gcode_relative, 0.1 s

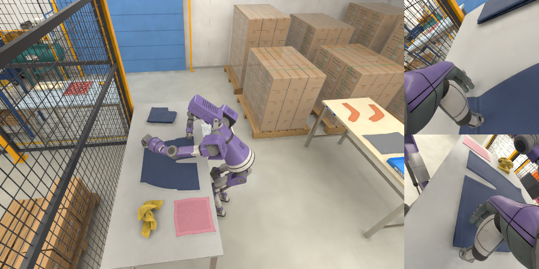R 396 -175 830, 0 0 -100, -15 99 0, 56, tips 15 11 124, 21 82 125, 4 82 125, -12 83 122. L 725 100 830, 0 0 -100, -80 59 0, 56, tips 15 -11 124, 21 -82 126, 4 -83 125, -12 -83 121. Base. Camera -188 1253 2262, 23 -70 -68, -95 -32 1

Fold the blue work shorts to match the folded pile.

T1 G91 G1 X-0.1 Y-0.2 Z-2.2 A0.0 B0.0 C0.0 S56.2
T2 G91 G1 X0.1 Y-0.3 Z-2.3 A0.0 B0.0 C0.0 S56.2
